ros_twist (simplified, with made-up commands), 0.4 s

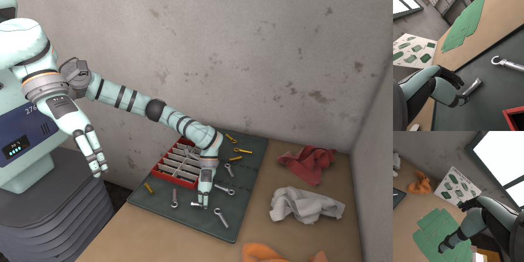R 437 -99 1183, 0 0 -100, 89 -45 0, 81, tips 13 -10 103, 18 89 104, 3 90 105. L 566 139 833, 0 0 -100, -24 97 0, 23, tips 13 -22 104, 20 -57 106, 5 -57 106. Camera 734 -326 1439, -30 77 -56, 94 34 -4

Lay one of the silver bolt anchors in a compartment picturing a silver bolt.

right_twist: {linear: {x: 0.000, y: 0.000, z: 0.000}, angular: {x: 0.00, y: 0.00, z: 0.00}}
right_gripper: {position: 0.081}
right_thumb: {thumb_x: 0.000, thumb_y: 0.000, thumb_z: 0.000}
right_index: {index_x: 0.000, index_y: 0.000, index_z: 0.000}
right_middle: {middle_x: 0.000, middle_y: 0.000, middle_z: 0.000}
left_twist: {linear: {x: -0.002, y: 0.003, z: -0.038}, angular: {x: 0.01, y: 0.01, z: 0.01}}
left_gripper: {position: 0.023}
left_thumb: {thumb_x: 0.000, thumb_y: 0.000, thumb_z: 0.000}
left_index: {index_x: 0.000, index_y: 0.000, index_z: 0.000}
left_middle: {middle_x: 0.000, middle_y: 0.000, middle_z: 0.000}
